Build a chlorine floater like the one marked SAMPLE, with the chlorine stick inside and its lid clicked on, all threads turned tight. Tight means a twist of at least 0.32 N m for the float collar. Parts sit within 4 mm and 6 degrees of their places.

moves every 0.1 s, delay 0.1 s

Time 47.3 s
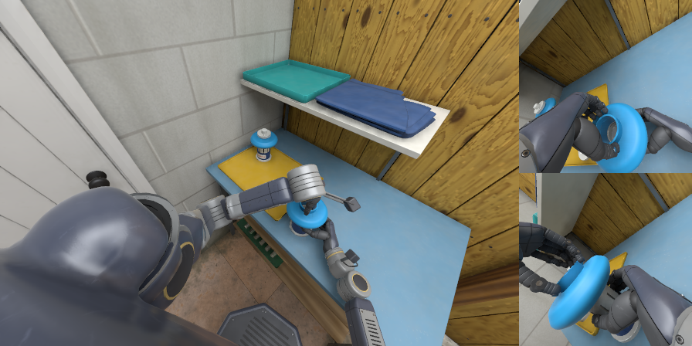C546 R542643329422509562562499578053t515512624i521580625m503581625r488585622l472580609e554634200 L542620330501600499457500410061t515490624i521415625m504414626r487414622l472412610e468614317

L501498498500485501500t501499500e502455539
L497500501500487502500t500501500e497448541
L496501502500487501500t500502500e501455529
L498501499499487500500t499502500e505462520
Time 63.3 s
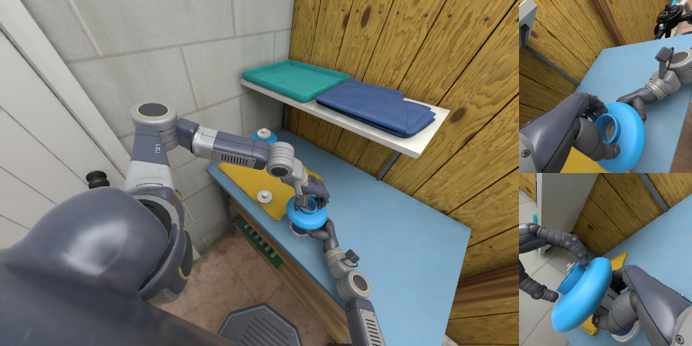C546 R542642329422509562562499578053t515512624i521580626m504580625r488585622l473579609e554634200 L541621328499600500402499478063t515492624i521415625m504414625r487415622l472412609e440553338

L503498501501459499500e524547503
L503499501500454500500t500498500i500502500m500502500r500502500l500502500
L502500500500465500500t500490500i500506500m500510500r500510500l500506500
L501500499501483500500t500489500m500510500r500505500l500506500
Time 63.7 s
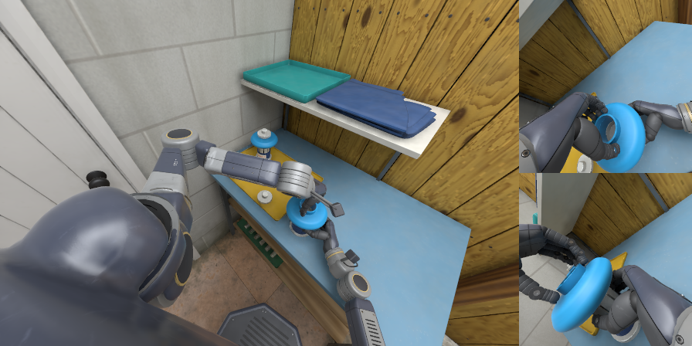C546 R542643329422509562562499578053t515512624i521580626m504580625r488585622l473579609e554634200 L542621328500600500427500431062t515492624i521415625m504415625r487415622l472413609e449570339

L499500499500495501500t500496500i500505500m501500500r500505500l500506500
Lt500502500i500505500r500503500l500505500
Lt501490499i500505500m500505499r500504500
Lt502471494i500514498m500512498
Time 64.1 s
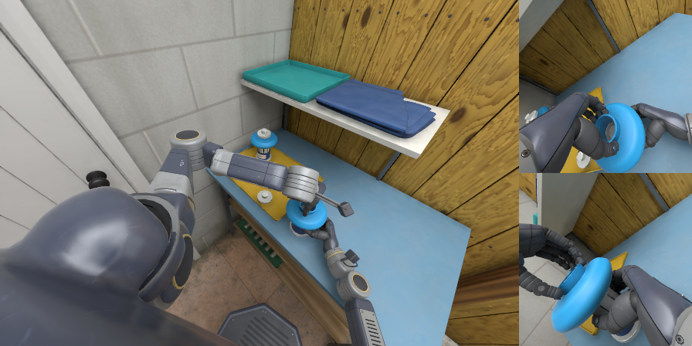C546 R542643329422509562562499578053t515512624i521580626m504580625r488585622l473579609e554634200 L542621328500600500438500421054t515488625i521421625m504417626r487423622l472422609e453572340

Rt503536491m500490498l499496501 Lt504456486i499522496m500515497r500506499
L499500499500508500500t504455484i499524494m500516496r501507499
L499500499500520500500i499525494m500518496l500503500
Rl501498500 L498500499500526500500t501459486i499524494e475495496
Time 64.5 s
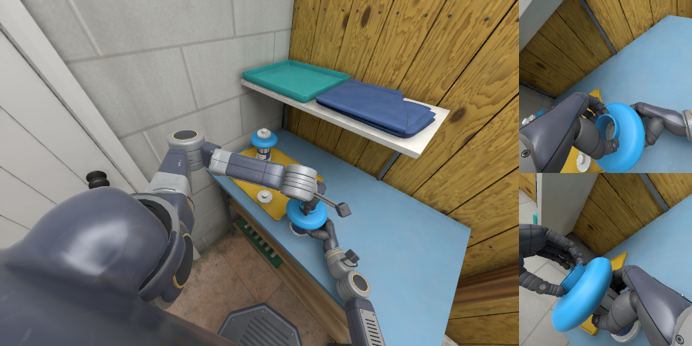C546 R542643329422509562562499578053t516512624i521580626m504580625r488585622l472579609e554634200 L542621328500600500432500427049t519483624i521422625m503418625r487424622l472423609e452572340

L498500498500528500500t496464489i499522496m501516497
L499500497500529500500t490470492i500518497m502512498
R500499499500500500500 L500499499500499500500t486475494i501516498m503510498
Lt484475494
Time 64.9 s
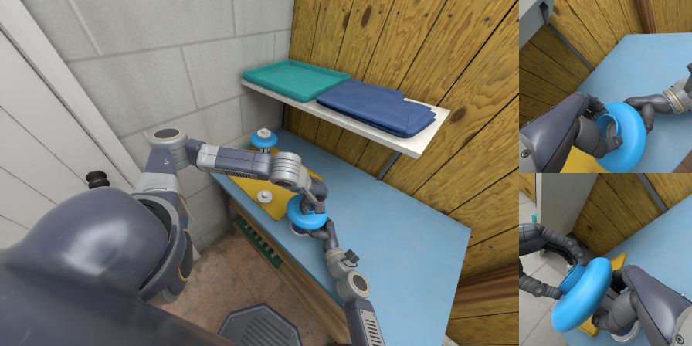C546 R543643329423510563563499577053t516512624i521580625m504580625r488585622l473579609e555634200 L542621328500600500411500455047t525483624i520421625m502420626r487427621l472425609e442569338

R501500498
Lr501504499
L499500499
Lt495476495i499513498m501510498r501504499
Lt495489498i500506499m501505499r501502500
